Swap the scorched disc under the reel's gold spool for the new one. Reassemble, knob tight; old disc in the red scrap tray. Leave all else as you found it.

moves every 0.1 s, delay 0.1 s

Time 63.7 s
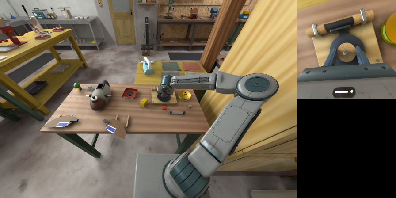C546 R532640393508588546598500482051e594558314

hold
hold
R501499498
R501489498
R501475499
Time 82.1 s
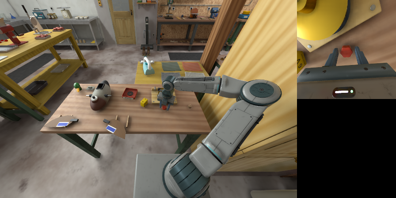C546 R530646364500600500592500460045e601564313

R500500499500500500468
hold
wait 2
R501490498e500503503
R501478498e499498500
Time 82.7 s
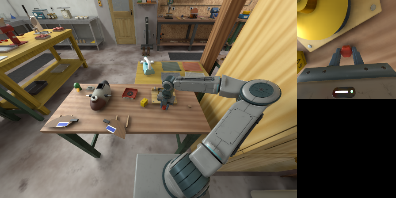C546 R530646364500600500592500460031e601564313

R501466499e497493496
R501460500e495490495
R501456500500498500500e495490496
R501456502500496500500e494491499
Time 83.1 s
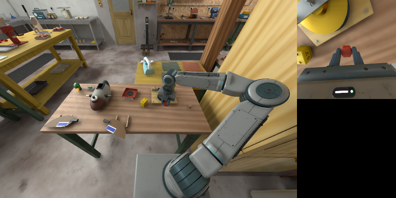C546 R530634364500600500592500460031e600560309

R501461508500489500500e494499507
R501468515500481500500
R502477519500476500500
R503486520501475500500
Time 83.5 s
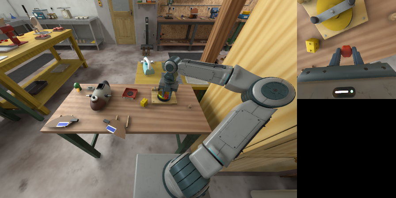C546 R530618368500600500597500474031e599558309

R502493521501475500500
R502497521501475500500
R502500521500475500500
R502500520500475500500e492520525
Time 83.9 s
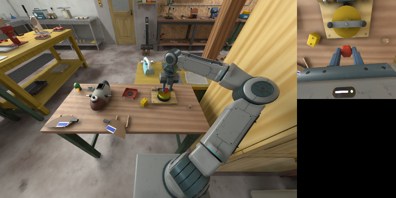C546 R531613376500600500600500509031e597563316

R502501520501474500500e491521525
R502501520501474500500e491519523
R502502519501476500500e489517522
R502504518501478500500
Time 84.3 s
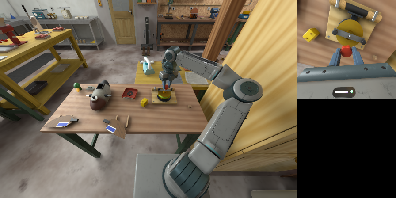C546 R532613386500600500588500548031e594570325

R502510513500484500500
R501514507500490500500
R501511502
R500504499501498500500
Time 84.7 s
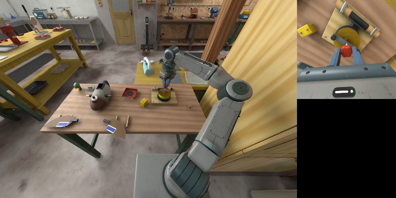C546 R532616391500600499577501564031e593574327

hold
hold
R500506499
R500511499
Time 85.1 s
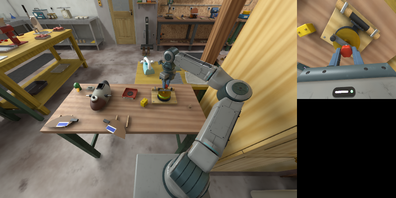C546 R532617392500600500575500566031e594574328

R500512499
R501509499500504500500
R501505499500525500500e496501504
R500502499500548500500e493493502
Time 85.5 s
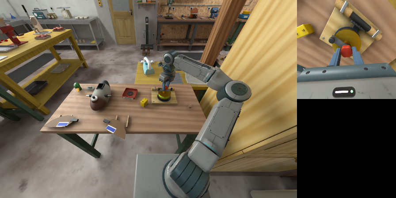C546 R532621392500600500579500562031e594575328

R500501499500561500500
R501501499499563500500
R501501499499563500500e489485498
R501501499499563500500
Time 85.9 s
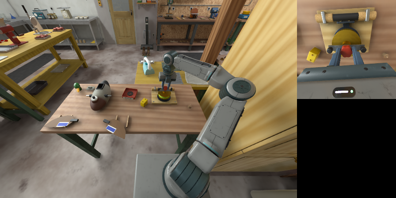C546 R532621392500600500599500483031e592567324

R501501499499563500500e487486500
R501501499499563500500
R501501499499563501500
R501501499499563501500e483486500
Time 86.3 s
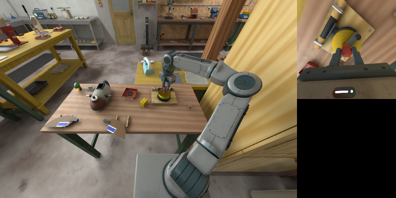C546 R532622392500600501559500419031e589560321

R501500499499563501500
R501500499499564501500e482488501
R501500499499564501500
R500500499499563501500
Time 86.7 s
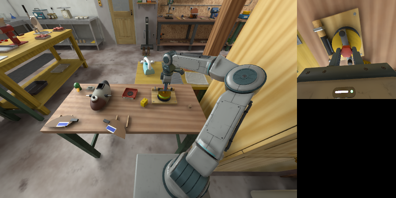C546 R532621392501600501474501404031e583551317

R500500499499563502500e481490502
R500500499499563502500
R500500499499563502500
R500500499499563502500e482494504
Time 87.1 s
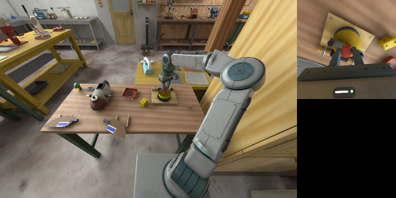C546 R532622392501600500405501470031e572542313

R500500499500563502500
R500500499500563502500e484497504
R500500499500563502500
R500500499500563502500
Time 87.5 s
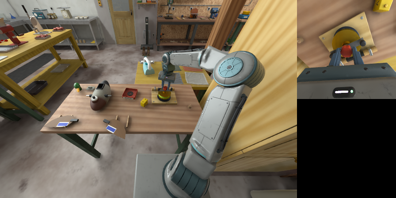C546 R532622392501600499417501555031e564538311

R500500499501563501500e486499505
R500500499501563501500
R500500499501563501500
R500500499501563500500
